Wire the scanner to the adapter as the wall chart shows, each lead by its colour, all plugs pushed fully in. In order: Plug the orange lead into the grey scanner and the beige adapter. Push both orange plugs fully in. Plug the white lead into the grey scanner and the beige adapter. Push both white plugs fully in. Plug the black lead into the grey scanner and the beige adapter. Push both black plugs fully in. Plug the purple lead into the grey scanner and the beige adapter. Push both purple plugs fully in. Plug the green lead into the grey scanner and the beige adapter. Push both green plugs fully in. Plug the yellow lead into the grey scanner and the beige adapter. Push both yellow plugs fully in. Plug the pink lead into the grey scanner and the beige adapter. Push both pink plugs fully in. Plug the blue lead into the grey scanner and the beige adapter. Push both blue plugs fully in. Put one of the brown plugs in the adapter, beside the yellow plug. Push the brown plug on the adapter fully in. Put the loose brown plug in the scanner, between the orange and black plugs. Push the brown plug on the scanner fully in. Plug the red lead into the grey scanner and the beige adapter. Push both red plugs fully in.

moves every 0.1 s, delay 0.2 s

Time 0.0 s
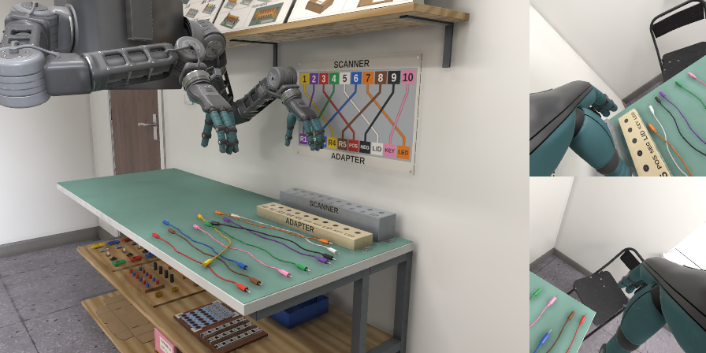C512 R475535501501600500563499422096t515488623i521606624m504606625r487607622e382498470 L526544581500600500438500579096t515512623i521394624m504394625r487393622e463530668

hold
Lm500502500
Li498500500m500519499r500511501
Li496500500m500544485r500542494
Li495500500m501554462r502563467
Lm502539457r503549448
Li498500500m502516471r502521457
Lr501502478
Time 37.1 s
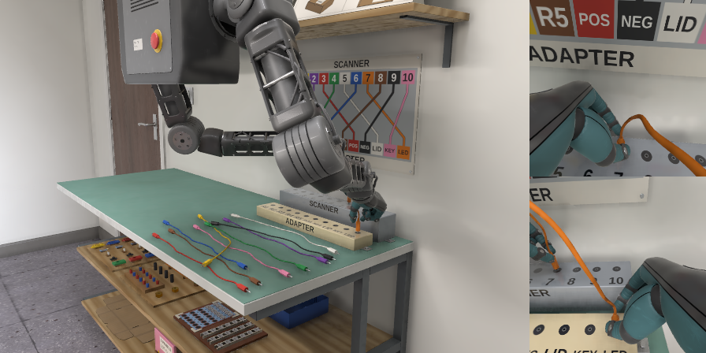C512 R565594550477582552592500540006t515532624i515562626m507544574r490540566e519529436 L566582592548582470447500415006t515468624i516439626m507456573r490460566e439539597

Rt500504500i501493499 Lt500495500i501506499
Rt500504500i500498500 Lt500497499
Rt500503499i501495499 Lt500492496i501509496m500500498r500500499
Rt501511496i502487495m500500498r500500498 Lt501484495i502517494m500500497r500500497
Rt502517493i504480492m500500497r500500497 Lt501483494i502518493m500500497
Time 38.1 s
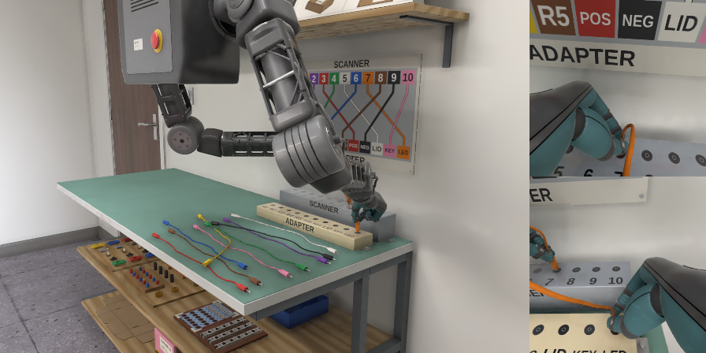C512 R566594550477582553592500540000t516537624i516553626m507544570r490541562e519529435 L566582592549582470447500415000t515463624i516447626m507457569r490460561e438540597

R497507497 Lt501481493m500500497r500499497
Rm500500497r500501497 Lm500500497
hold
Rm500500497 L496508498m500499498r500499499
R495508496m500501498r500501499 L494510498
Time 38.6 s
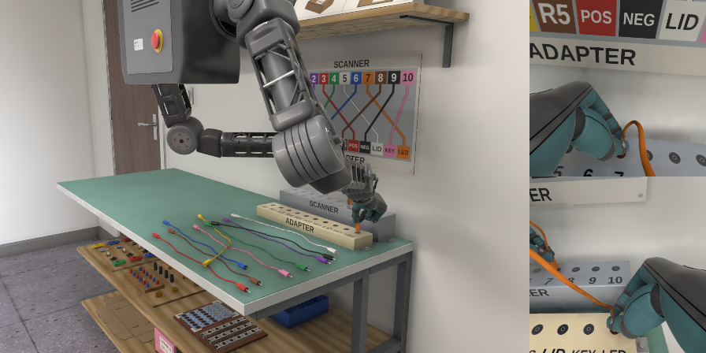C512 R566595550477582553592499540000t516537624i516553626m507544565r490541557e518529435 L566583592550581470447501415000t516463624i516447626m507457564r490459557e438540597

R493511495 L492512498
R492513495 L491515498m500499500r500499499
R492515494 L491516497
R492515493 L492514497
L492513497
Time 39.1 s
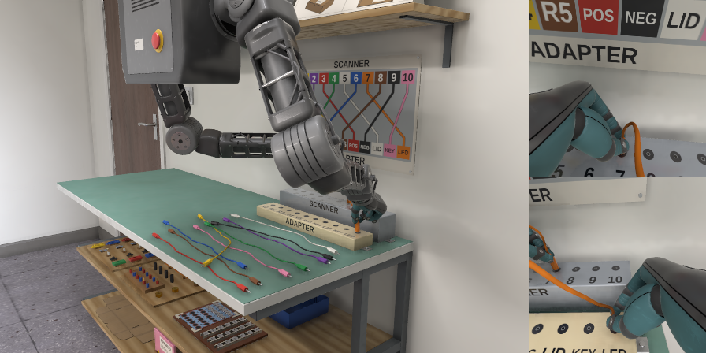C512 R565595550478581554592499540000t516537624i516553626m507545563r490542556e518529435 L565584593550581470447501415000t516463624i516447626m507455563r490458556e437540596

R492515494
hold
hold
R491517494
R490519494
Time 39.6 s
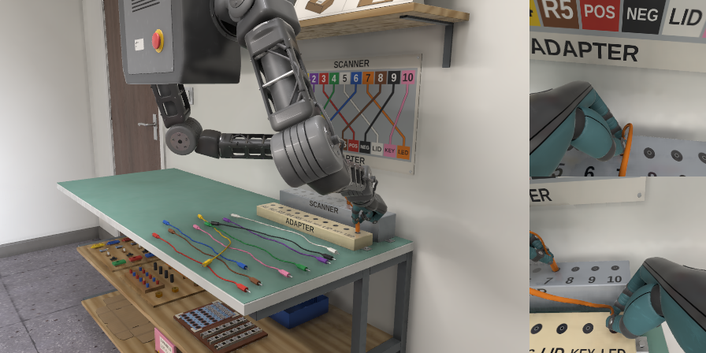C512 R566595550478581554592498540000t517537624i517553626m507545563r490542556e517529435 L565584593550581470447501415000t516463624i516447626m507455563r490457556e436540596

hold
hold
hold
hold
R496507497r500501500 L496506498t500482493i503518492
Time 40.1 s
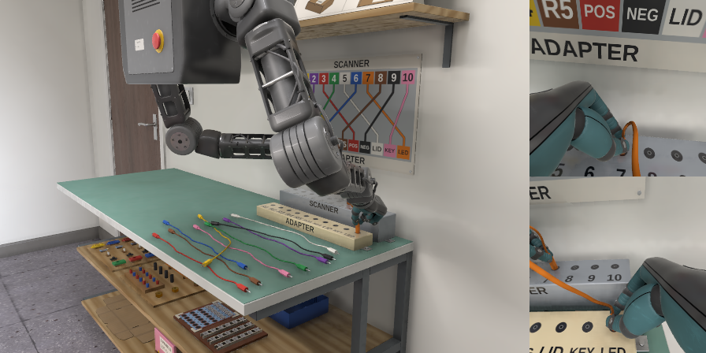C512 R566596550478581554592498540000t517538624i517553626m507545563r490542556e517529435 L565584593550581470447501415000t516463624i516447626m507455563r490457556e436540596

R500500499t499510497i501490496m500499503r500500502 L500500500t500489496i502510496m500501503r500501503
R501499500t498498499i499503499m500498507r500498506 L501499500t499501499i499496499m500501506r500503506
Rt499491500i499511499m500499506r500499507 Lt498509500i496488499m500502508r500501506
R500496497t499490500i499512499m500500504r500499506 L498495500t499510500i498487499m500501508r500501506
R499491494i499510500m500500502r500499505 L494490499i498490500r500500505e494499506
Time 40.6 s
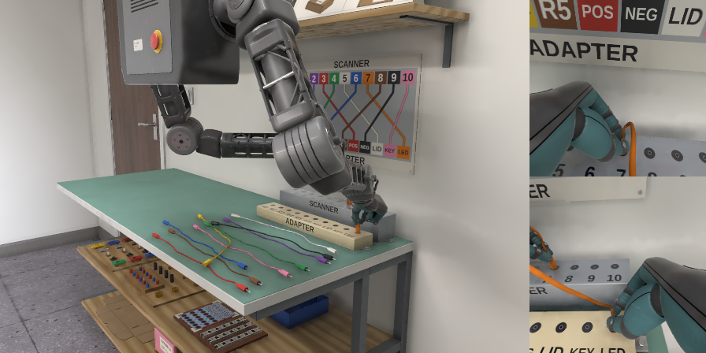C512 R566596550477582553592500540000t516536624i516555625m507543568r490541560e519529435 L566584593549582470447500415000t516464624i517444625m507456567r490459560e438540596

R496482487t500497500i499504500m500500502r500499503 L486482497t500503500i499497500e487500507
R491475482m500500502 L479475495e480501506
R486474479497500499500m500500502 L470475494502500503500e477501506
R483476482493500497500m499500502 L464480496504501507500
R484484490487500495500 L459490503508501512500
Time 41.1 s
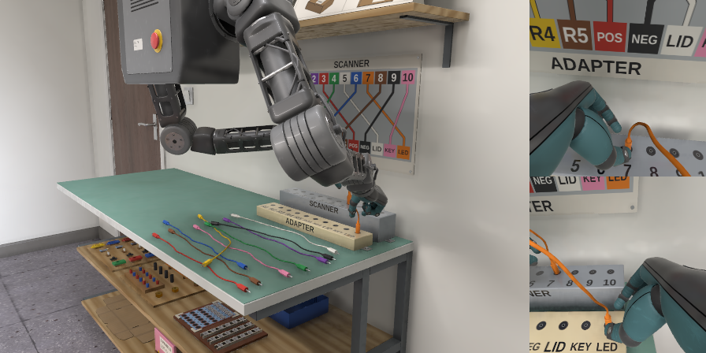C512 R563587543477582552592500540012t515527624i515566625m507543572r490540566e518525429 L558575591548582470447500415012t515473624i515434625m507457574r490459566e433540599

R486492496481499492500m500500501 L456501510511501517500
R488497501478499490500e498515517 L454507514513502519500
R488500503476500490500 L453510516514502521500
R488502504475500489500 L452512516515502522500e488494514
R489503504475499489500 L453513516515502522500e489494513
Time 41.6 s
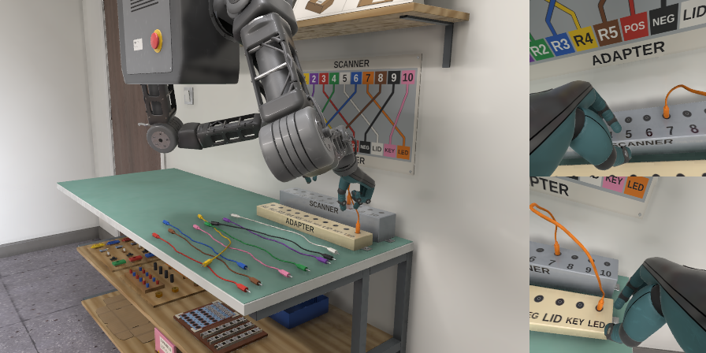C512 R557581538489596524592500540012t515527624i515566625m506543574r490540566e513525428 L534573595524596486445501416012t515473624i515434625m507457574r490459566e421539604

R489507503475499489500 L455514516515502522500e491495511
R490510503475500490500 L456516515515501523500e493496508
R490513503475500490500 L456517515516501523500e495496506
R490514504476499489500 L457519515516502523500e496497505
R490515504476499489500 L457519514516502524500e497498505
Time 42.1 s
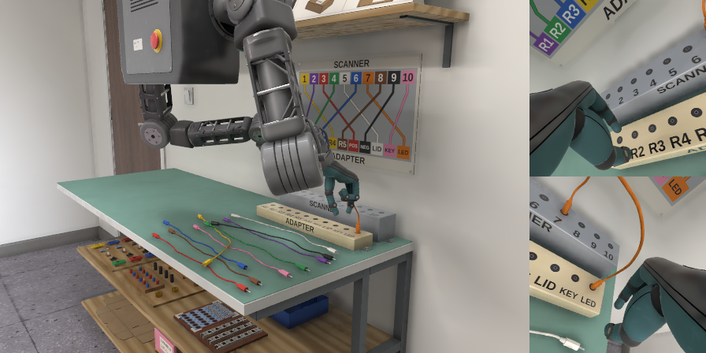C512 R551584538509597479592500540012t515527624i515566625m507543574r490540566e513536445 L508581605485598513443502418012t515473624i515434625m507457574r490459566e415537610

R490516503475500490500 L458519514515501523500
R491515503476500490500 L460518514515501522500
R492514502479500491500e490506532 L462517512514501521500
R494511501484500493500e485505524 L471513508510501516500e495501496
R496508501489500496500e489503516 L481509506507501510500e493503492
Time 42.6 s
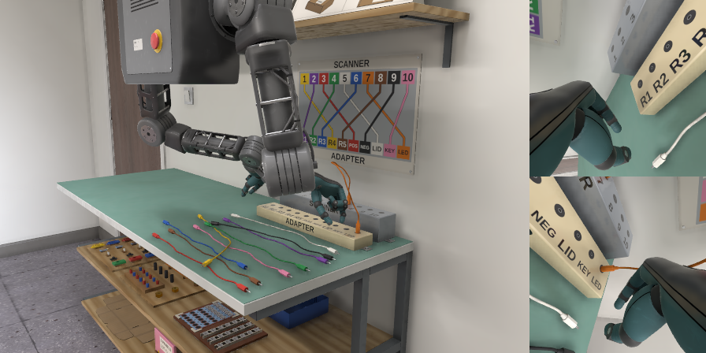C512 R547591539527575440591500541012t515527624i515566625m507543574r490540566e512542465 L484590614448576540439501420012t515473624i515434625m507457574r490459566e413535612

R498504500495500498500 L491505503503500505500e495503493
L498502501501500502500
R501500500500500500500
L500500499
R499503500500499500500 L500502499
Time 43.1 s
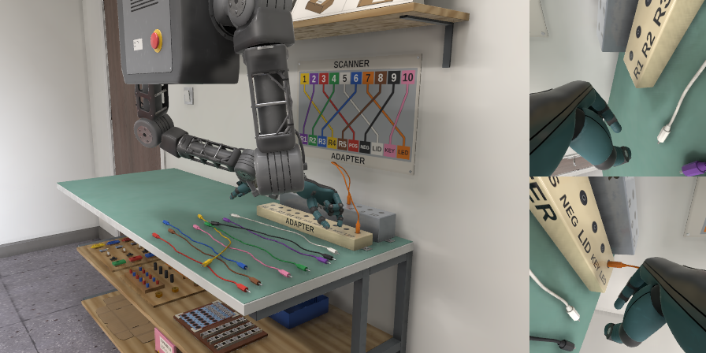C512 R545593539531564430591500541012t515527624i515566625m507543574r490540566e508544473 L476593616439564547439500421012t515473624i515434625m507457574r490459566e411536610

R498514499500497500500 L500513497500501499500e496505488
R497526497500494500500 L500525495500503499500e496507483
R496532496500494500500 L499532494500503500500
R497532497500495500500 L500531497500502500500
R499525500501497500500 L500524499
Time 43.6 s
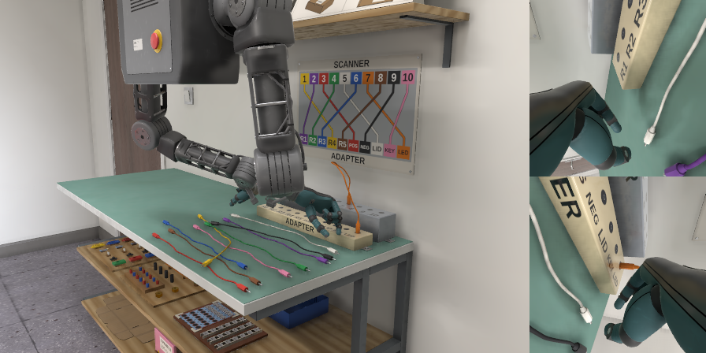C512 R544601538535564432589501546012t515527624i515566625m507543574r490540566e507544472 L476600615441564548437500423012t515473624i515434625m507457574r490459566e410538606

R500516500 L500516499
R500508500 L500508500
hold
Rt501502500 Lt500499500
Rt502510498i502492498m500500499r500500498
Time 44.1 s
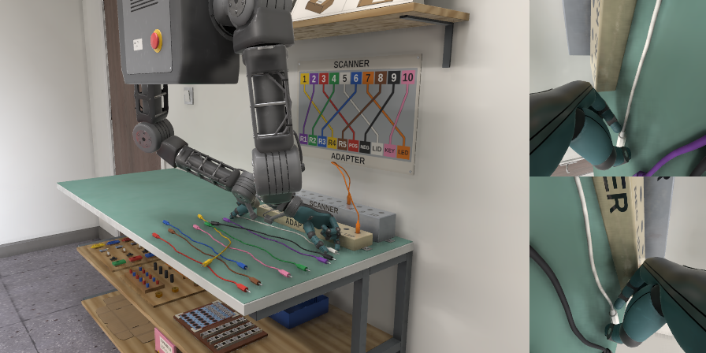C512 R544610538538564433587500549012t514527624i515566625m507543574r490540566e506544473 L477609614441564549436500423013t515473624i515434625m507457574r490459566e412539602

Rt502518495i503484495m500500497r500500497 Lt500494500i500503500
R501500500t502517495i503483495r500500497
R501500499t501509497i501490497m500500497r500500497 Li500504500
Rt501503499i501495499m500500497r500500497 Lt500496500i500504500
R501500499t500500501i500499500m500500497r500500497 Lt500496500
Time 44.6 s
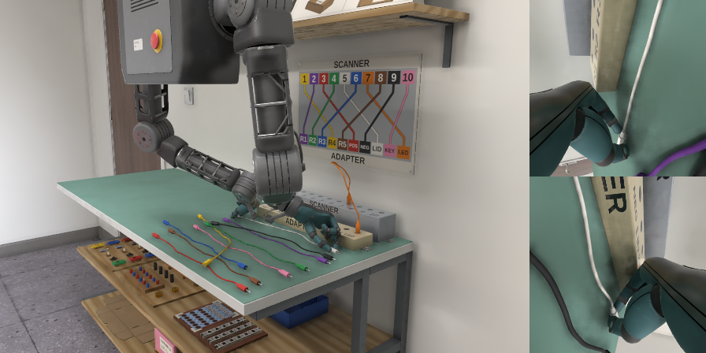C512 R545610538538564434587500549000t515537622i516559623m507543570r490540563e507544473 L477609614441564549436500423006t515468624i515437625m507457574r490459566e412539602

Rt500497501i500502501m500500497r500500497 Lt500496500i500504500
Rm500500497r500501498 Lt500496500i500504500
Rt500501500i499500501m500501498 Lt501500500i500503500
Ri500499500r500501500 Lt501496498i501504498
Rm500501500 Lt501491497i501508497m500500497r500500497
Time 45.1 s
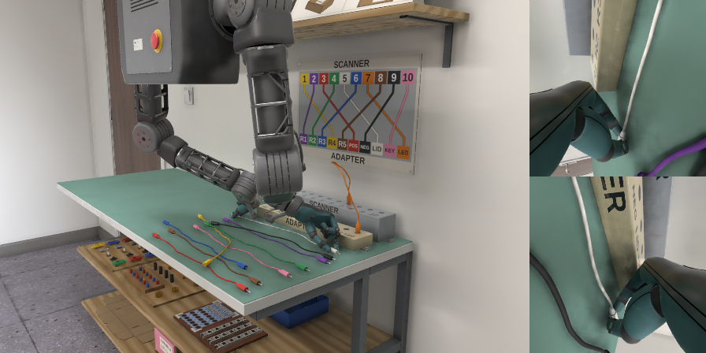C512 R545610538538564433587500549002t515534623i516560624m507543566r490541559e507544473 L477609614441564549436500423001t515464625i515440626m507457574r490459566e412539602

R500500500t500502500i500498500m500500501 Lt501493498i501505498
R499496501502500501500 L501496498499500498500t500495499i500503499m500500497r500500497
R498489503504500502500 L503491497497500496500m500500497r500500497
R499479506509500505500t500502499i500497499 L510483497495500493500m500500497
R501470510514501507500t500503499 L517476498493499490500i501504499m500500497r500499497
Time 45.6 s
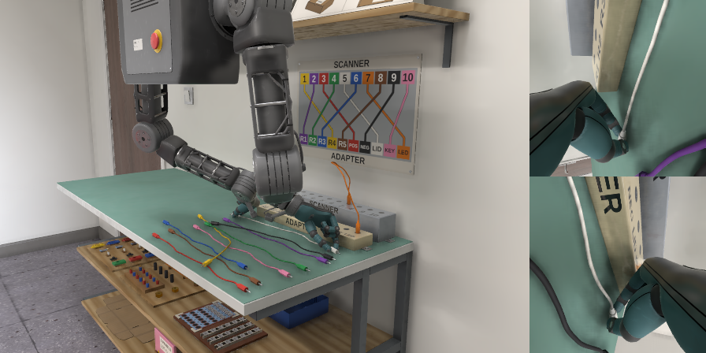C512 R544609538537566435587500549001t515535623i516560625m507544566r490542559e507544472 L477608614443566548436500423000t515463624i516440625m507457571r490459563e411539602

R503463513519501509500 L526471497490499487500
R505460515522501511500t500504499i500496499e506496480 L532469498489499485500
R506459515523501511500t500502500i500497500e506495482 L535468500489498484500
R508461515523502511500t501503499i501496499e504496484 L536469500489498484500
R507467514523502512500t500502500i500497499 L536470499488499483500
